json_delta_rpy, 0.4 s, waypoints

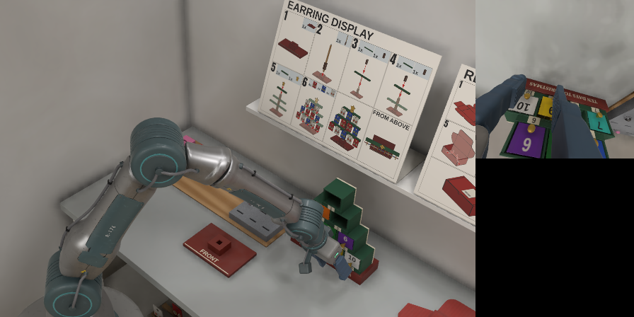R 549 -319 57, 45 1 -89, -1 100 1, 50. Base. Camera -416 -935 1277, 57 54 -62, 69 -72 0

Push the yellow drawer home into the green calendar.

{"arm": {"position": {"x": 12.7, "y": -0.3, "z": -0.6}, "rotation": {"roll": -0.1, "pitch": 0.6, "yaw": 0.1}}, "base": {"forward": -0.1, "left": 0.5, "turn_left": 0.0}}
